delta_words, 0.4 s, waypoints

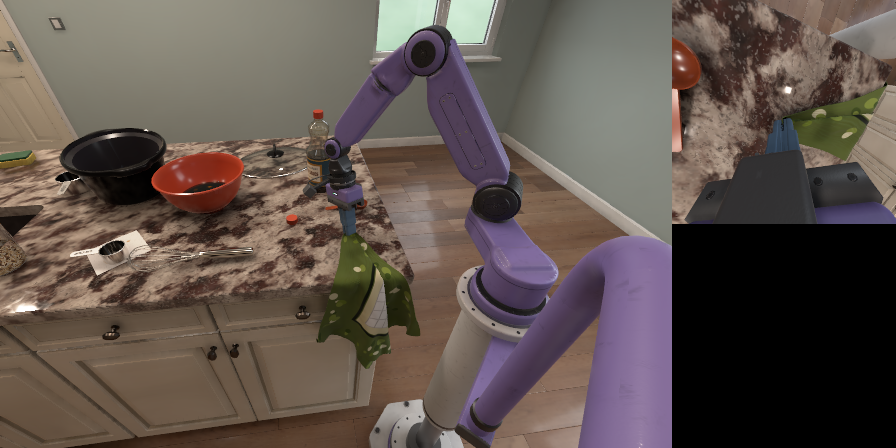R 35 504 610, 15 97 -21, 54 -26 -80, 2. Camera 524, 0 62 78, 100 0 0

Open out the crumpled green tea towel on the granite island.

R right 0 open 3
